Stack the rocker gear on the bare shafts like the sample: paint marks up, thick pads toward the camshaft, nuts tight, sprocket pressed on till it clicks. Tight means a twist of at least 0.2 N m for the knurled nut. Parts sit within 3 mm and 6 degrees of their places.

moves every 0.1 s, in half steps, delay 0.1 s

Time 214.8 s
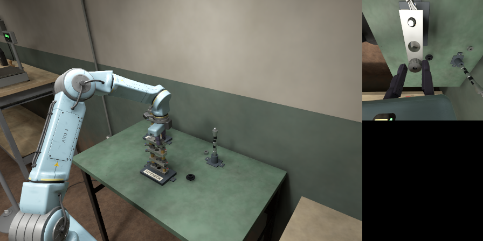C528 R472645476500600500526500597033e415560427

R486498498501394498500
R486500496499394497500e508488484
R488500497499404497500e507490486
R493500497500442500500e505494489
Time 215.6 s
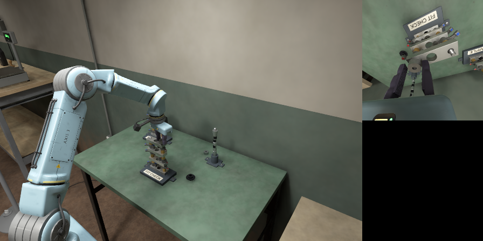C528 R469645476500600500435500576033e418557422

R504498495500514500500
R507500499500550500500
R509502504499588502500
R512502503499604502500
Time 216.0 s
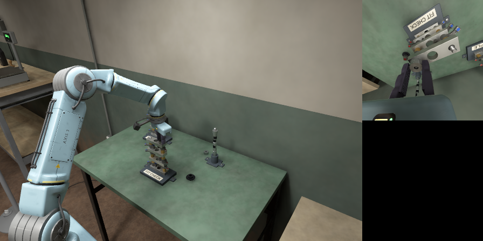C528 R470645475500600500457500590025e417558424

R513502501499608502500
R512502499499608502500
R512502497499608502500
R510502493500606500500
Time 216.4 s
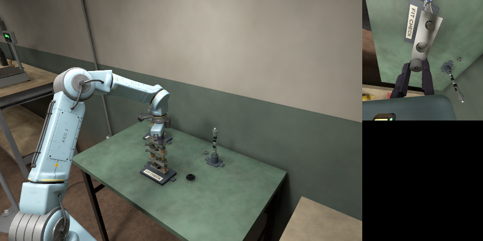C528 R472645475500600500537500593024e414561428

R511502492502606501500
R507502490501606503500
R505502489499608502500
R503502488499608502500
